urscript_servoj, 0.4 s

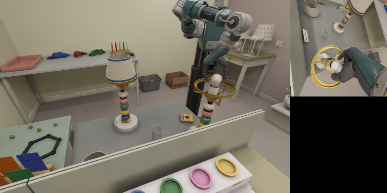R joints 118 21 -127 68 115 -91 145, 626 -137 395, 11 34 -93, -31 -88 -36, 37, tips 15 11 124, 15 82 126, 6 44 74, -10 41 66, -22 40 59. Torso joints 752. Base. Camera 1248 -399 659, -85 -8 -52, -9 100 -1
servoj([2.0578, 0.3652, -2.2155, 1.1941, 2.0158, -1.5942, 2.5343])
rq_move(157)
set_thumb([0.015, 0.011, 0.124])
set_index([0.015, 0.082, 0.126])
set_middle([0.006, 0.044, 0.074])
set_ring([-0.010, 0.041, 0.066])
set_little([-0.022, 0.040, 0.059])
set_torso([0.752])
set_base([0.000, 0.000, 0.0000])

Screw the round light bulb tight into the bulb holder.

servoj([2.0319, 0.4684, -2.1017, 1.3091, 1.7693, -1.4558, 1.7613])
set_index([0.015, 0.083, 0.126])
set_little([-0.021, 0.040, 0.058])
set_base([0.000, 0.000, -0.0001])
